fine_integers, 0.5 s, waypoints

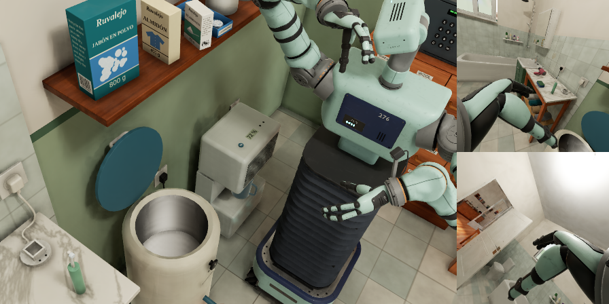R 427 -38 1501, 52 53 -67, 45 50 74, 81, tips 13 -10 103, 18 89 104, 3 90 105. L 485 44 1195, -1 -84 -55, -100 -1 3, 81, tips 13 10 103, 18 -89 104, 3 -89 105. Camera 1175 107 1984, -60 -31 -73, -56 82 11
42662,-3848,150083,9533,24337,10681,8060,1268,-1039,10329,1777,8902,10426,343,8964,10527,48502,4414,119535,16324,-15965,8549,8060,1270,1025,10334,1784,-8896,10429,342,-8945,10527

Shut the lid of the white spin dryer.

43501,-3817,140363,9610,24422,10628,8060,1258,-1031,10331,1784,8896,10429,337,8961,10529,48948,4366,109692,16334,-15868,8451,8060,1269,1025,10334,1784,-8896,10429,342,-8945,10527
